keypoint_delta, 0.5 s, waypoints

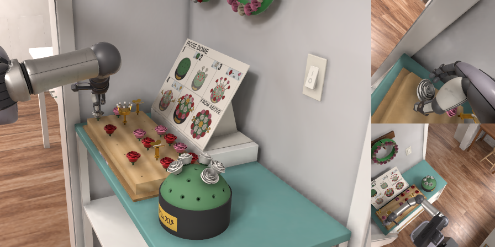R -308 581 1478, 0 100 0, -21 0 98, 52, tips 13 5 105, 20 71 106, 6 70 105, -8 34 55. Base. Camera 1503, 1 39 92, 100 -3 0

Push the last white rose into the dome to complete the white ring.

R499502499498500515504500487t500506500i500491500m500490500r500500500 B500500500
